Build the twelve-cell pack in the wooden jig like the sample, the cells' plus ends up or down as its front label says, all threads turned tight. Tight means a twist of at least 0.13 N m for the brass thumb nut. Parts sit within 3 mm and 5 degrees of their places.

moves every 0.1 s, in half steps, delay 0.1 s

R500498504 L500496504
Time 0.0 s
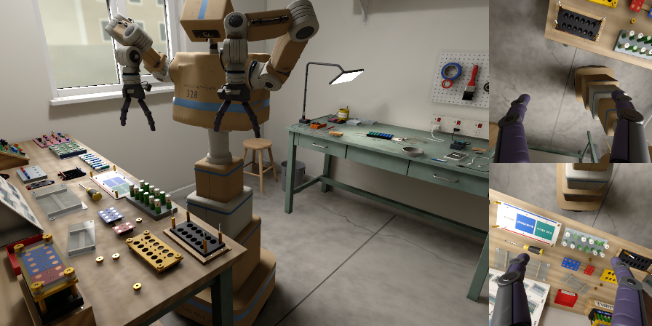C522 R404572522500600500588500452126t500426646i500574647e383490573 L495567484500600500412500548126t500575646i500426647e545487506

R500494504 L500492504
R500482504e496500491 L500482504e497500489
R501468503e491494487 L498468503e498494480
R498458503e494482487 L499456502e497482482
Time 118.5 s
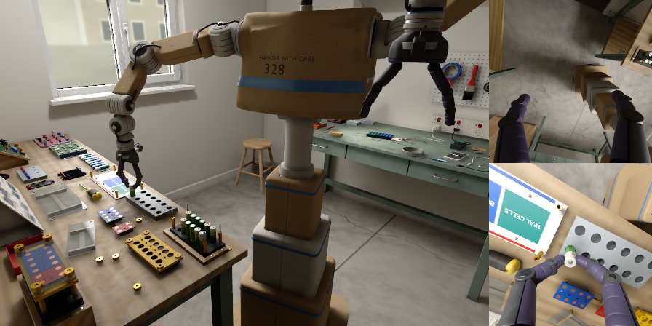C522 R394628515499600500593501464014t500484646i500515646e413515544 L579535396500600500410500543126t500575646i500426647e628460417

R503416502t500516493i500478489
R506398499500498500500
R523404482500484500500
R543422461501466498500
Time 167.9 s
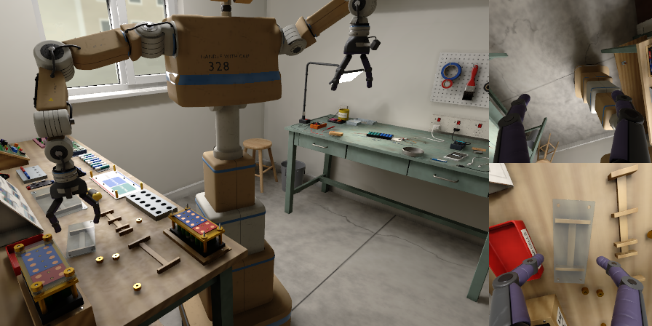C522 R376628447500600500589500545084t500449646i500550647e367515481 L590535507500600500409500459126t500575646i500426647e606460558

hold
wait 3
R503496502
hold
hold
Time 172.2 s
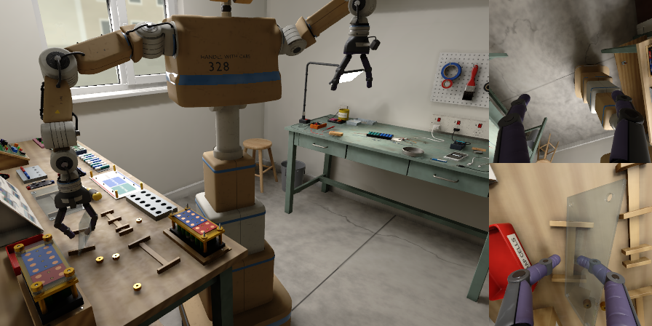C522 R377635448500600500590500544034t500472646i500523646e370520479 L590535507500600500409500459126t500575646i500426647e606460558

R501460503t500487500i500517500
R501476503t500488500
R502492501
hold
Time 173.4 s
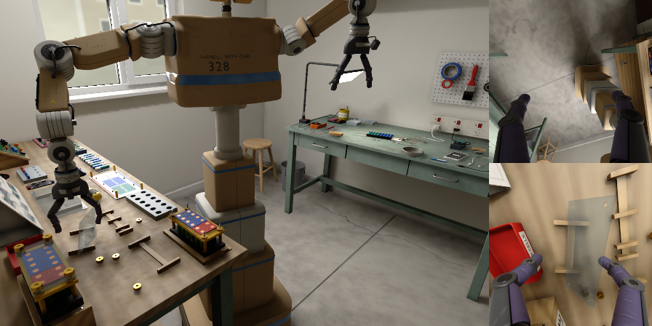C522 R376629448500600500590500544090t500447646i500553646e367515481 L590535507500600500409500459126t500575646i500426647e606460558

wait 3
R501498503
hold
R501498503
R502500501
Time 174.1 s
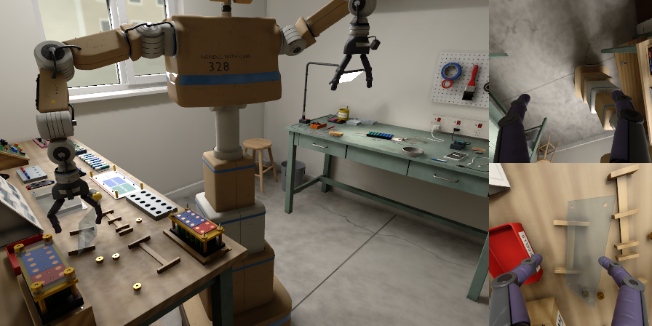C522 R376630448500600500590500544090t500446646i500553647e367515481 L590535507500600500409500459126t500575646i500426647e606460558

hold
R504500505
R507502507
R510504506
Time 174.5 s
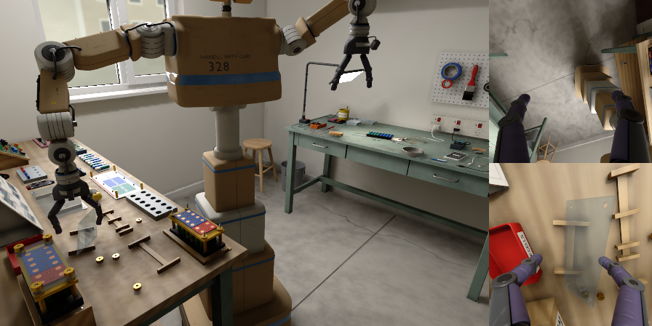C522 R377630448500600500590500544090t500446646i500553647e367516480 L590535507500600500409500459126t500575646i500426647e606460558

R510506506
R510508506
R510508506
R506508506
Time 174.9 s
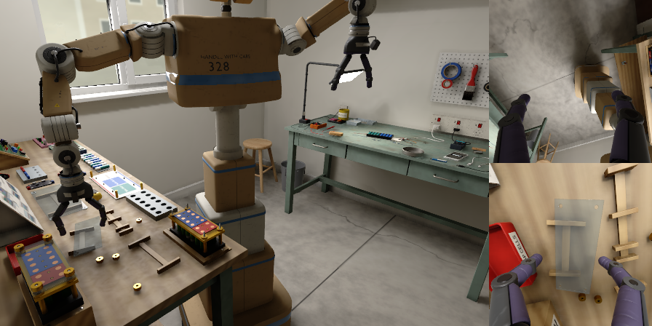C522 R379633449500600500590500544090t500446646i500553647e368517480 L590535507500600500409500459126t500575646i500426647e606460558

R502510504
R499510502
R497510501
R497510501
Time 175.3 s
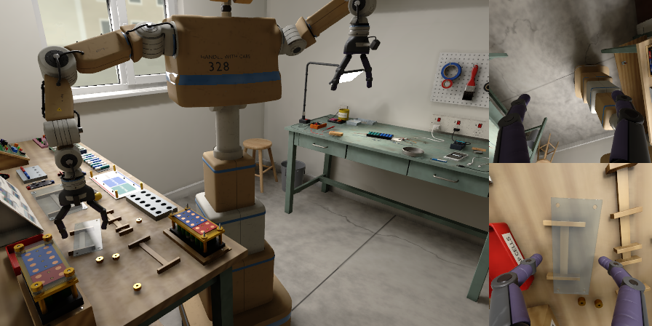C522 R379635449500600500590500544090t500446646i500553647e369519479 L590535507500600500409500459126t500575646i500426647e606460558

R497510501
R496510500
R496510500
R496508500
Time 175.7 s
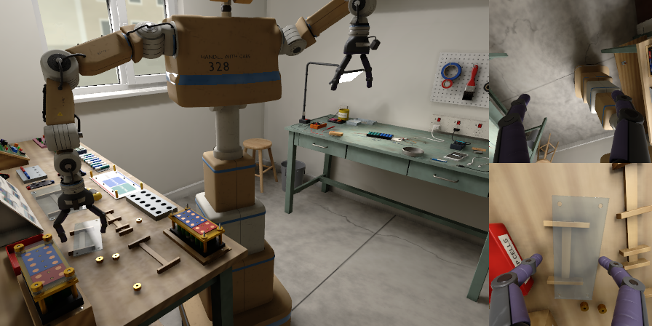C522 R378638449500600500590500544090t500446646i500554646e371521478 L590535507500600500409500459126t500575646i500426647e606460558

R496508500
R496506500i500499500
R497504501
R499502502
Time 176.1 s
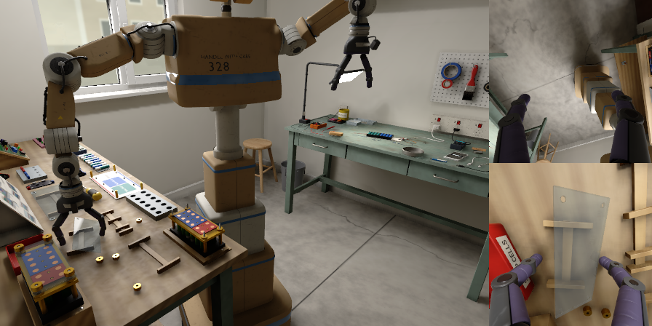C522 R377641448500600500590500544091t500446646i500554646e372523478 L590535507500600500409500459126t500575646i500426647e606460558

R499500502
hold
R501498503
Ri500498501
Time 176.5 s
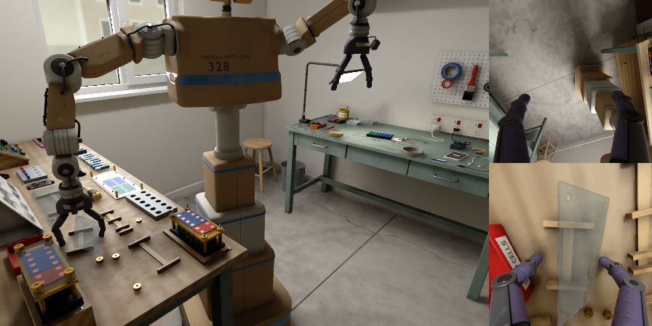C522 R377641448500600500590500544090t500446646i500554646e373523478 L590535507500600500409500459126t500575646i500426647e606460558

hold
R501496503
hold
Ri500499500
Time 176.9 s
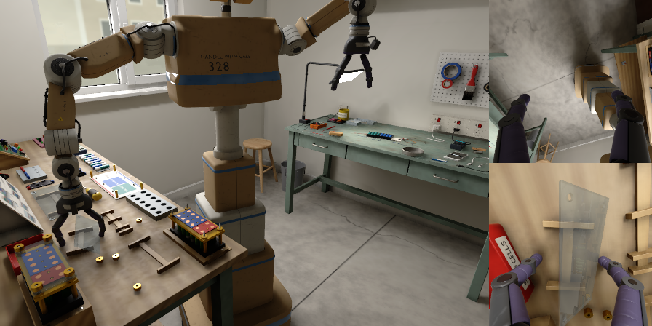C522 R377641448500600500590500544090t500446646i500553647e373523478 L590535507500600500409500459126t500575646i500426647e606460558

R501496503
R501494503
R502490504
R502490504i500499499
R502490504
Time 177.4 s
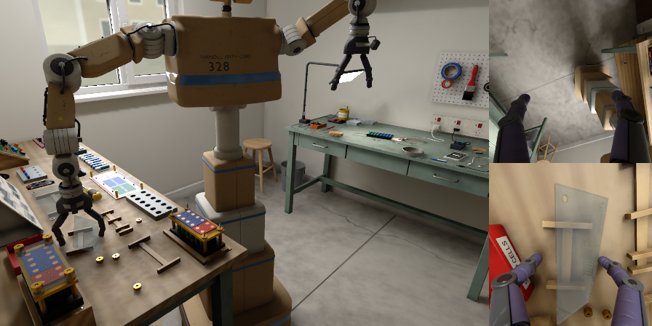C522 R377641448500600500590500544090t500446646i500553647e372523478 L590535507500600500409500459126t500575646i500426647e606460558

R503490502
R503490502
R502490504
R502490504
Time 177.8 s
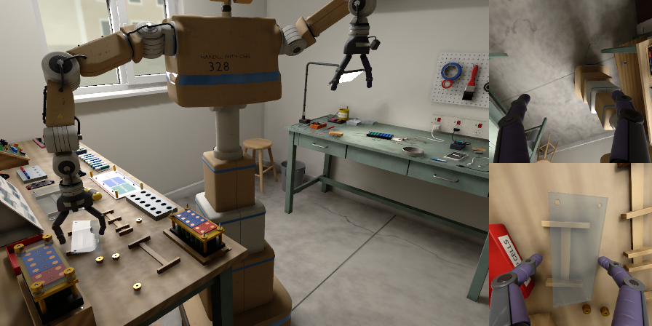C522 R377639449500600500590500544089t500446646i500552646e371522478 L590535507500600500409500459126t500575646i500426647e606460558

R502490501i500500501
R503490502
R507492504
R507494507
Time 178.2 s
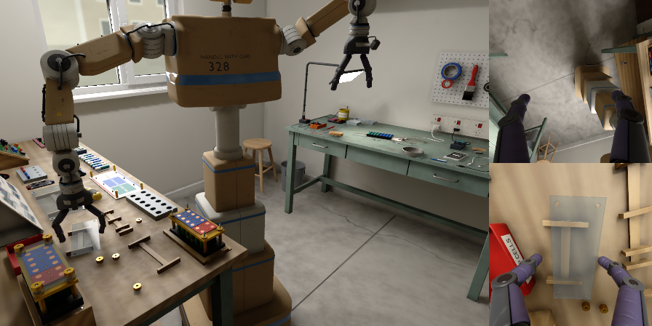C522 R378638449500600500590500544089t500446646i500552646e371521478 L590535507500600500409500459126t500575646i500426647e606460558

R507496507
R507498507
R508498505i500501500
hold
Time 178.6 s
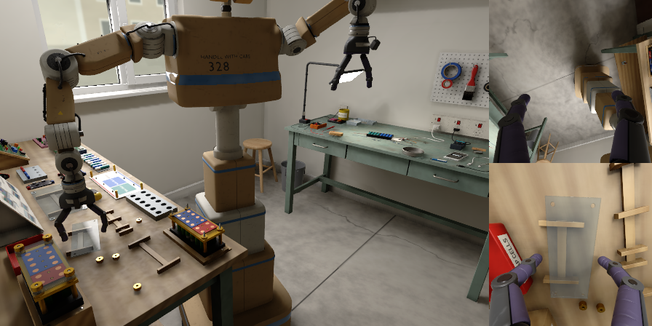C522 R379638450500600500590500544089t500446646i500552647e370521479 L590535507500600500409500459126t500575646i500426647e606460558

R502496504
hold
R501496503
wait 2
R500502500
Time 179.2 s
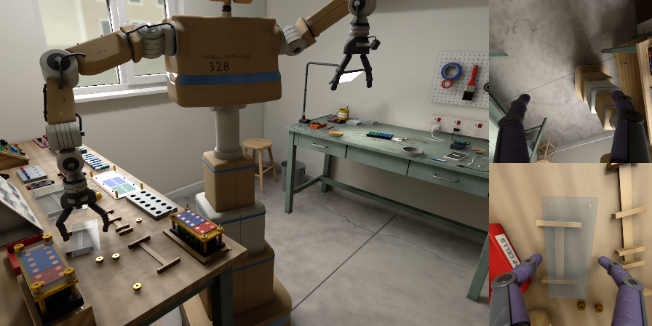C522 R380638450500600500590500544090t500446646i500553647e370520479 L590535507500600500409500459126t500575646i500426647e606460558

R498506499
R500508500
R500506500
hold
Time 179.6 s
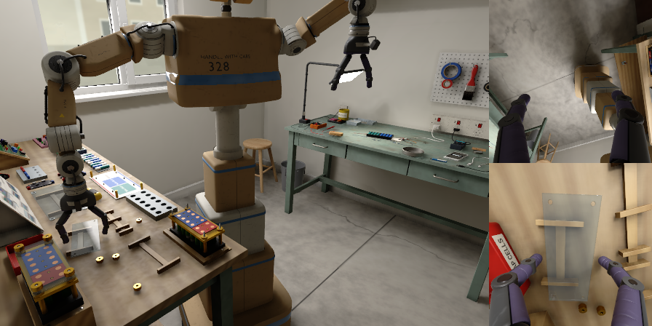C522 R380640449500600500590500544090t500446646i500553647e372522478 L590535507500600500409500459126t500575646i500426647e606460558

R501498503
R501498503
hold
hold
R499498502t500505500i500496500
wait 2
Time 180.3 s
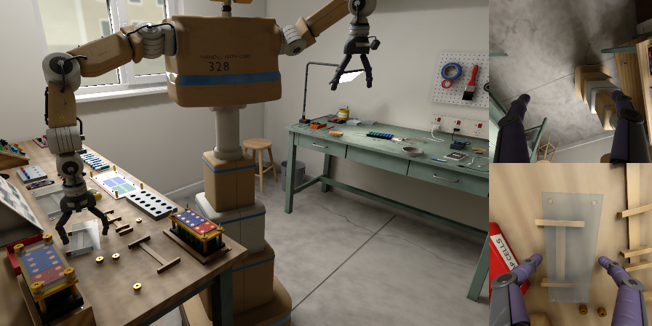C522 R379640449500600500590500544089t500447646i500553647e372523478 L590535507500600500409500459126t500575646i500426647e606460558

Rt500502500i500496500
Ri500496500
Rt500501500i500496500
R501496503t500502500i500496500
Rt500503500i500496500
Rt500503500i500496500
Rt500503500i500495500
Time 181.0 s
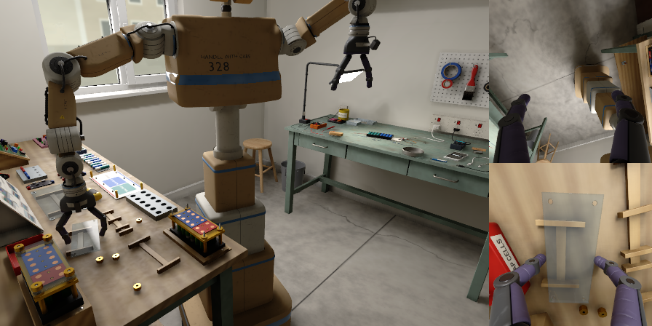C522 R379640449500600500590500544075t500453646i500545647e372523478 L590535507500600500409500459126t500575646i500426647e606460558

Rt500499500i500498500
Rt500503500i500493499
Rt500507500i500488499
Ri500489499
Rt500510499i500488499
hold
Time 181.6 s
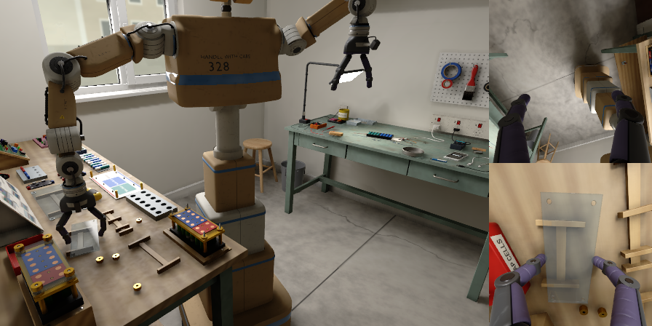C522 R379640449500600500590500544071t500454646i500542647e372523478 L590535507500600500409500459126t500575646i500426647e606460558

Ri500488499
R501490503
R501484503
R501482503
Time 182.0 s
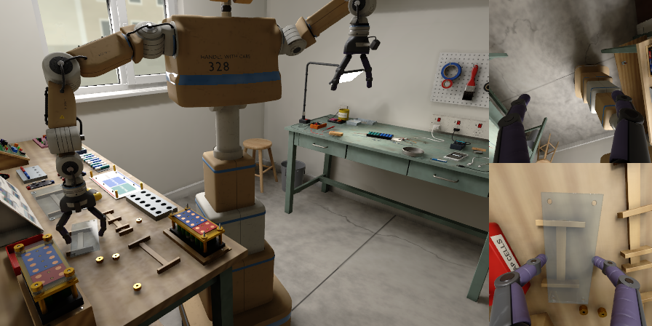C522 R379640449500600500590500544071t500455646i500542647e372522478 L590535507500600500409500459126t500575646i500426647e606460558

R502480504
R502474504
R501470503
R501472503
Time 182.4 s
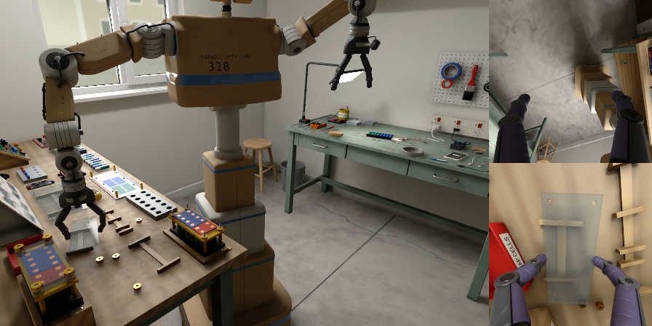C522 R379636449500600500590500544071t500455646i500542647e370519479 L590535507500600500409500459126t500575646i500426647e606460558

R502476501
R501486503
R501492503
R501494503
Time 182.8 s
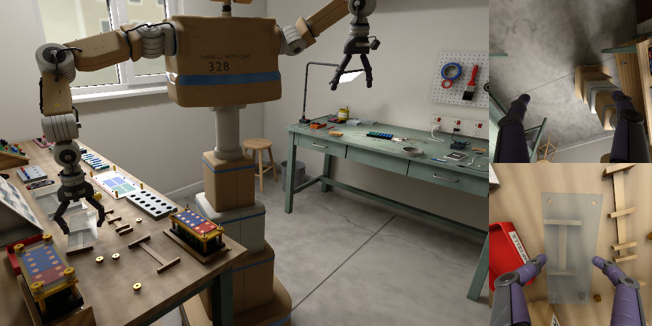C522 R379632449500600500590500544071t500455646i500542647e368517480 L590535507500600500409500459126t500575646i500426647e606460558

hold
hold
hold
hold
hold
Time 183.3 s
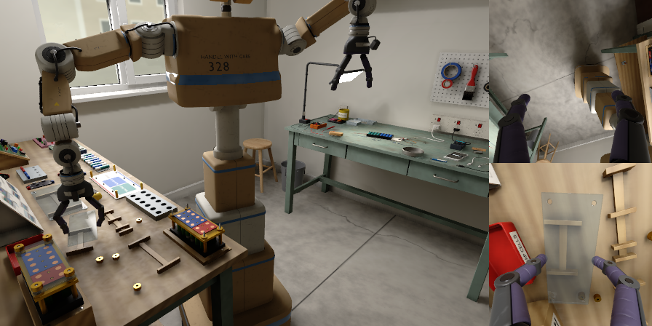C522 R379631449500600500590500544071t500455646i500542647e368517480 L590535507500600500409500459126t500575646i500426647e606460558

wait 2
R502482501
R502468501
R501458503
R500452504
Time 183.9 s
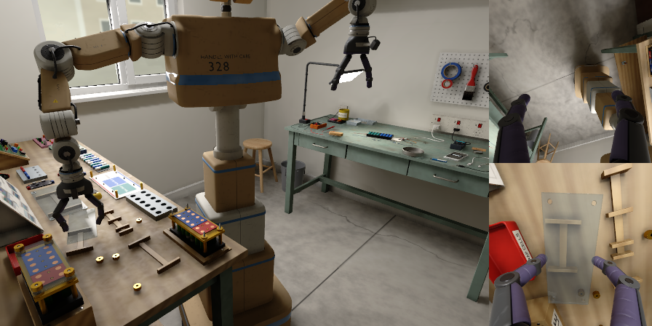C522 R379628449500600500590500544071t500455646i500542647e366515481 L590535507500600500409500459126t500575646i500426647e606460558

R502448504
R505448503
R513452501
R522456502
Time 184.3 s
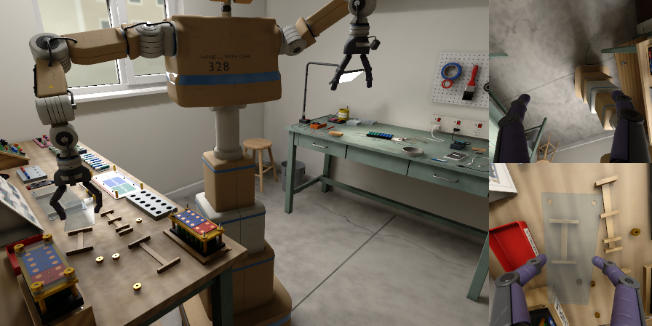C522 R379618449500600500590500544071t500455646i500542647e363509485 L590535507500600500409500459126t500575646i500426647e606460558

R539466501500496500500
R554478503501492498500
R569488503500492500500
R579494502500492500500
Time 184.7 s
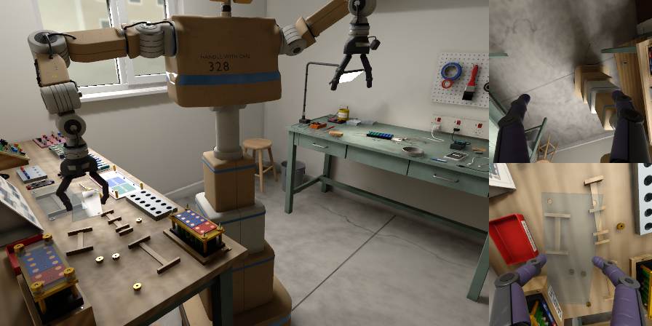C522 R387612449500600500589500546071t500455646i500542647e363508484 L590535507500600500409500459126t500575646i500426647e606460558

R582496502500490500500e535512458
R582498502500490500500e543512454
R582498502501492498500
R583496503501492498500
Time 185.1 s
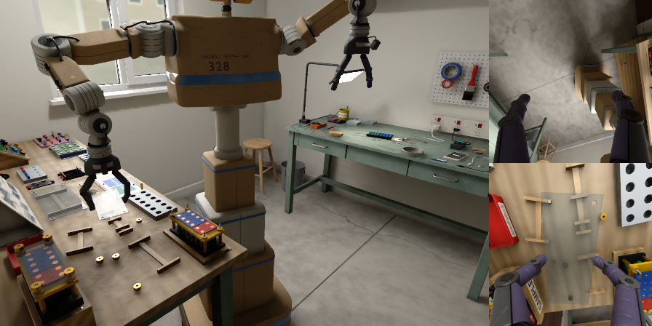C522 R404611449500600500585500552071t500455646i500542647e369511477 L590535507500600500409500459126t500575646i500426647e606460558

R581496503500492500500
R581496503500490500500
R581496503500492500500
R583496503500492500500
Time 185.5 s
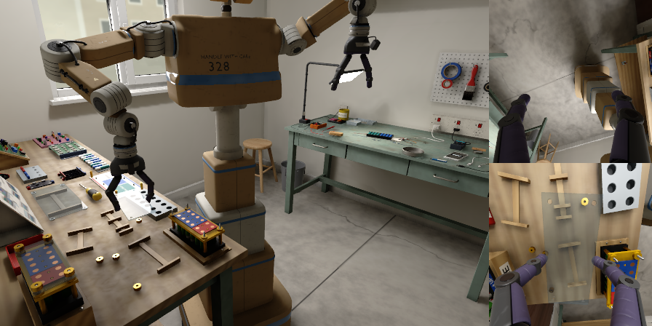C522 R422611449500600500582500558071t500455646i500542647e380514468 L590535507500600500409500459126t500575646i500426647e606460558

R582496502500492500500
R579496502500492500500
R579496502498490499500
R581496503498490499500
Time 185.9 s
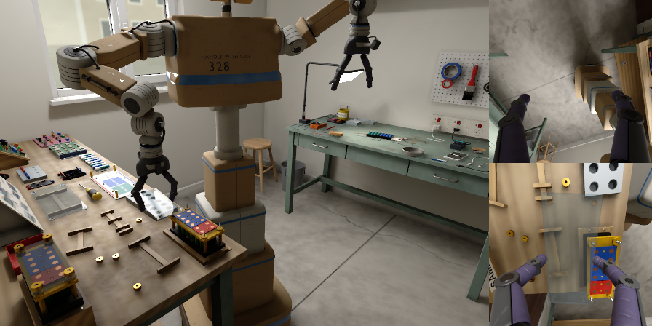C522 R440611449500600500578500562071t500455646i500542647e394518461 L590535507500600500409500459126t500575646i500426647e606460558

R579498502500492500500e578504478
R576498503500492500500
R563502502500494500500
R553510502498494499500
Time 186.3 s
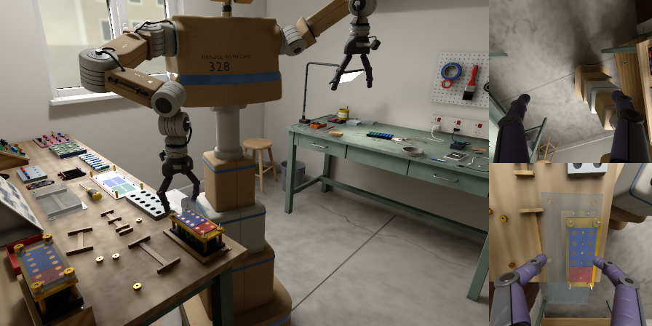C522 R457611449500600500574500568071t500455646i500542647e410519457 L591535507500600500409500459126t500575646i500426647e606460558

R531526503
R513534501
R502530501
R499522502
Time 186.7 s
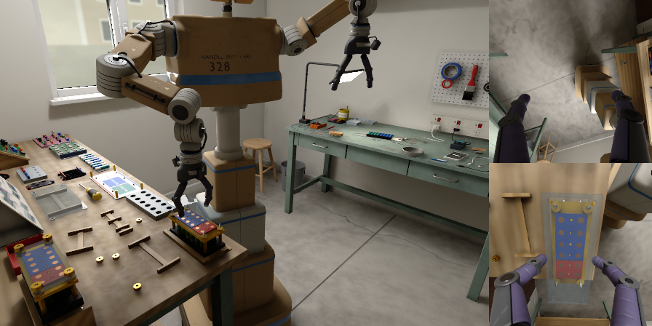C522 R465617449500600500572500569071t500455646i500542647e418523457 L591535507500600500409500459126t500575646i500426647e606460559

hold
R498500503
R499498502
hold
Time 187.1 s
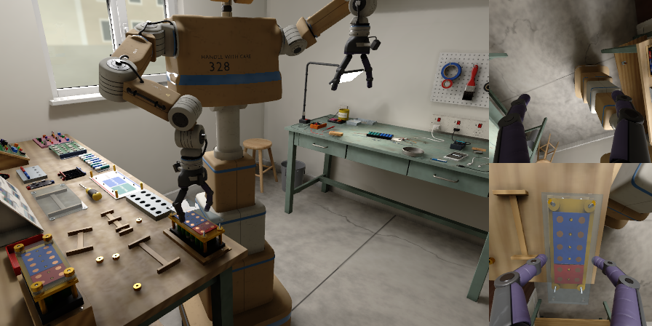C522 R465620449500600499572500569071t500455646i500542647e418525457 L591535507500600500409500459126t500575646i500426647e606460559

hold
hold
hold
R496496502
hold
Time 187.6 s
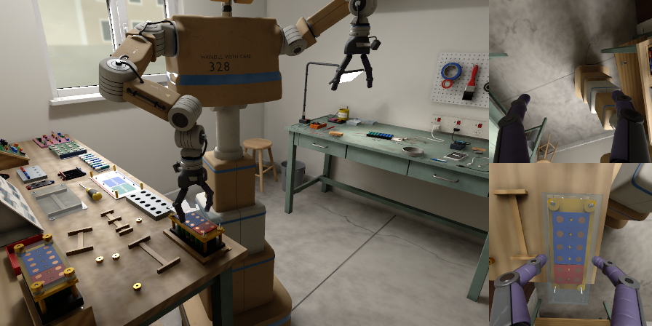C522 R465620449500600499572500569071t500455646i500542647e419525457 L591535507500600500409500459126t500575646i500426647e606460559

hold
hold
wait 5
R499502502503500502500
R500506500
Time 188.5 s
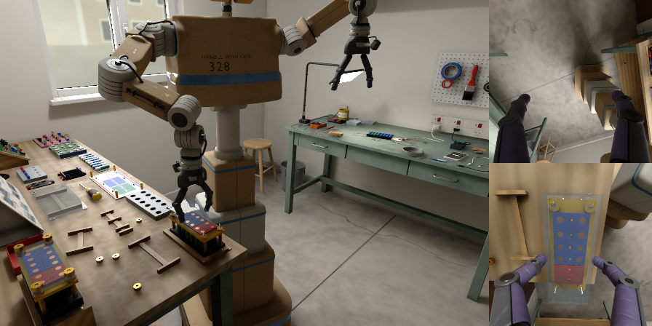C522 R464620449500600500572500569071t500455646i500542647e418525457 L591535507500600500409500459126t500575646i500426647e606460559

R500506500502500501500
R499504502
R498504503
R498502503
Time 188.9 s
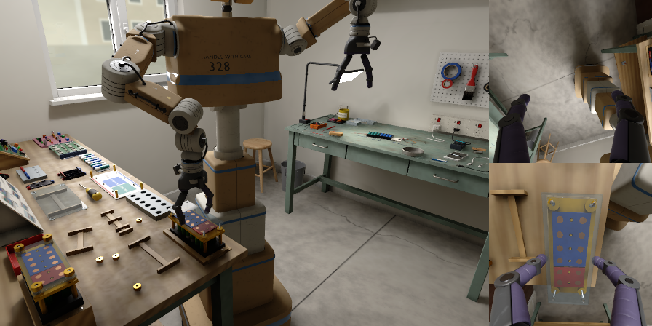C522 R465622449499600501572500569071t500455646i500542647e420525457 L591535507500600500409500459126t500575646i500426647e606460559

R499500502
hold
hold
R498498503
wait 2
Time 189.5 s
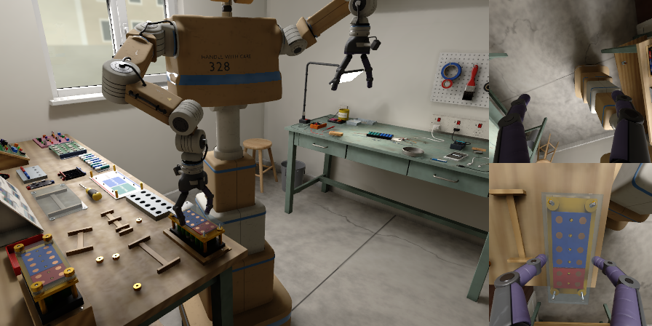C522 R465623449499600501572500569071t500455646i500542647e420526458 L591535507500600500409500459126t500575646i500426647e606460559

R497504501
R497512501
R499512502
R499506502
hold
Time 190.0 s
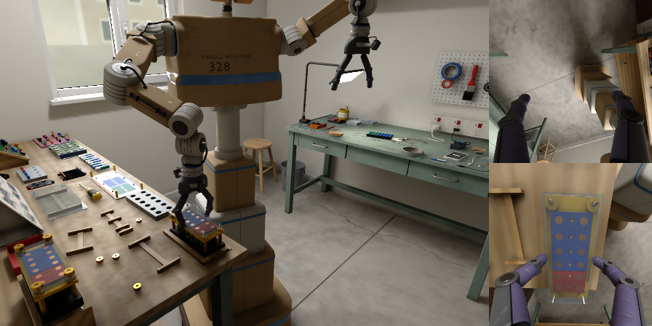C522 R464625449499600501572500569071t500455646i500542647e421527458 L591535507500600500409500459126t500575646i500426647e606460559

R499500502
hold
hold
hold
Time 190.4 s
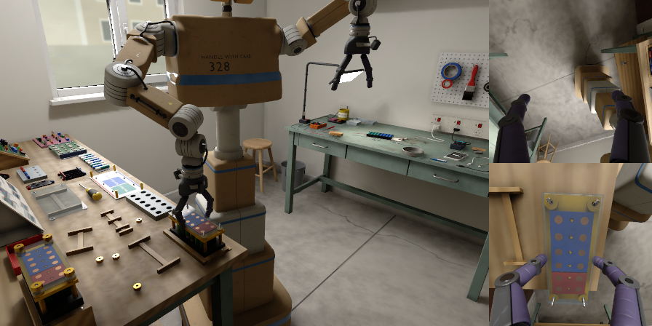C522 R465626449499600501572500569071t500455646i500542647e421528458 L591535507500600500409500459126t500575646i500426647e606460559

Rt500504500i500494500
Rt500501500i500500501
Rt500498500i500502500
Rt500496500i500504500
Rt500493500i500507499
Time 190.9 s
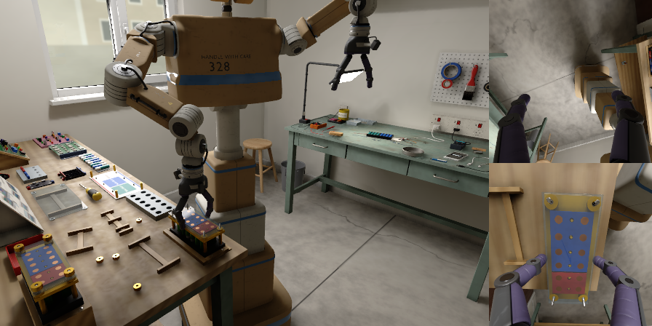C522 R465626449499600501572500569073t500454646i500544647e421528458 L591535507500600500409500459126t500575646i500426647e606460559

Rt500495500
Rt500498500i500504500
hold
hold
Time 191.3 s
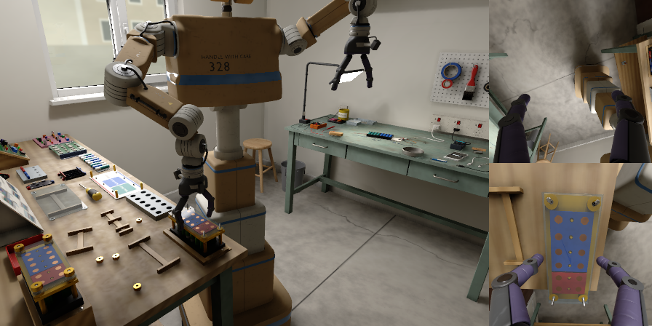C522 R465626449499600501572500569085t500449646i500551647e421528458 L591535507500600500409500459126t500575646i500426647e606460559

hold
R498476503t500508500i500494500
R495454504500498500500t500514500i500489500
R481444512500486500500i500489500
R461446521500472500500t500507500i500488500
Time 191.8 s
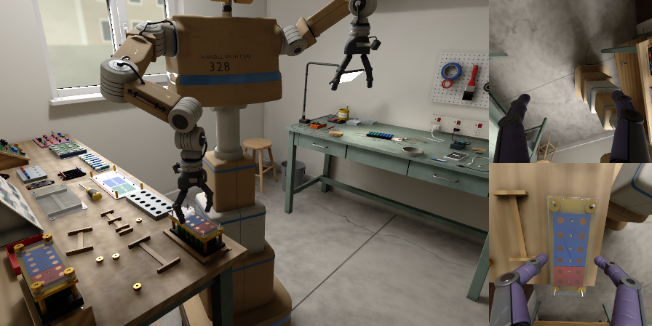C522 R464620449499600501571500571069t500458646i500544647e419525457 L591535507500600500409500459126t500575646i500426647e606460559

R436464531500454500500t500506500i500488500
R415486541500440500500t500511500i500488500
R408498549500434500500t500511500i500488500e419482516
R408500549502432501500t500505500i500498500
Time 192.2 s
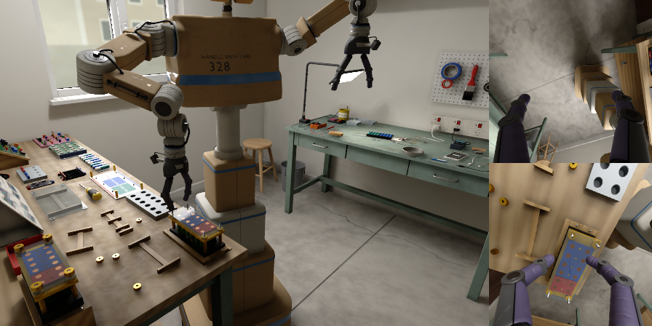C522 R449614456499600500540501592046t500469646i500531647e405520458 L590535507500600500409500459126t500575646i500426647e606460559

R406498548502432501500t500503499i500492498
R406498548501432498500t500504500i500496500
R409498547501432498500t500503500i500495499
R410500545500432500500t500506499i500492498
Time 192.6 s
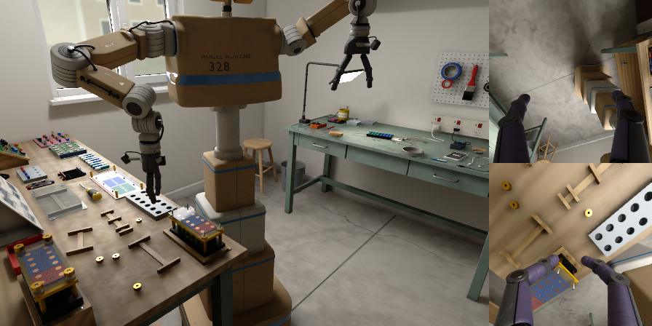C522 R429614466500600500490500600033t500474646i500524646e386516465 L590535507500600500409500459126t500575646i500426647e606460558

R420508542500436500500t500501500i500498500
R436520535500444500500t500504499i500494499
R460536522500468500500t500499501i500503502
R479550511500488500500i500503501
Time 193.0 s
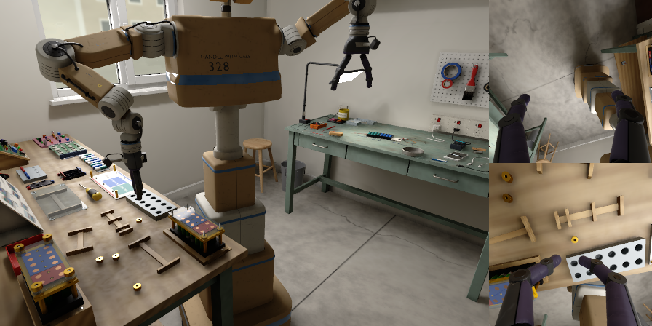C522 R413617474500600500449500586025t500478645i500519645e371514476 L590535508500600500409500459126t500575646i500426647e606460558

R492558505
R498558503
R501550503
R501540503e521522489
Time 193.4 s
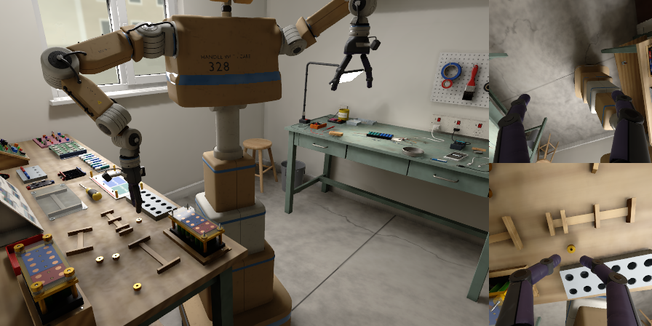C522 R412630475500600500447500585029t500477646i500523647e372519476 L590535507500600500409500459126t500575646i500426647e606460558

R501520503
hold
hold
hold
hold
